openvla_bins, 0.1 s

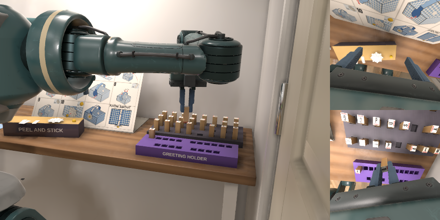R 68 -6 929, -3 96 27, 100 0 9, 15. L -327 -69 1005, -3 97 25, 97 9 -22, 110. Base. Camera 353, 3 -97 -26

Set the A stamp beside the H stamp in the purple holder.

122 129 125 127 164 138 0 128 128 128 128 128 128 255 128 128 128
